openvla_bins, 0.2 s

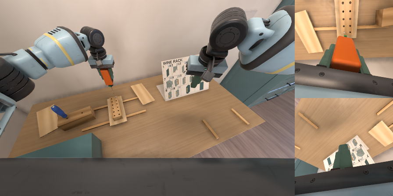R 196 -58 415, 3 51 86, -99 -13 11, 0. L -232 -124 575, -1 64 77, -100 6 -6, 42. Base. Head 0 50. Camera 618, 0 -64 -77

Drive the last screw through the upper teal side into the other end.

128 128 128 128 128 128 0 125 131 138 127 128 127 74 128 128 128 128 128
